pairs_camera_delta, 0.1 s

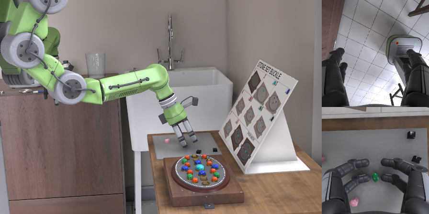R 99 122 1783, 46 86 23, 6 22 -97, 21, tips 18 -18 130, 18 18 131, -18 18 130, -18 -19 130. L -440 -34 2214, 4 97 23, 48 18 -86, 126, tips 18 74 147, 18 -74 147, -18 -74 147, -18 74 147. Base. Camera 541, -4 -97 -23

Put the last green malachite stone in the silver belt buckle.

R: position x=-1 y=+2 z=+0 rotation rx=+0.0 ry=+0.0 rz=+0.1 grip=-9 thumb thumb_x=+0 thumb_y=+5 thumb_z=+0 index index_x=+0 index_y=-5 index_z=+0 middle middle_x=+0 middle_y=-5 middle_z=+0 ring ring_x=+0 ring_y=+5 ring_z=+0 | L: position x=+0 y=+0 z=+0
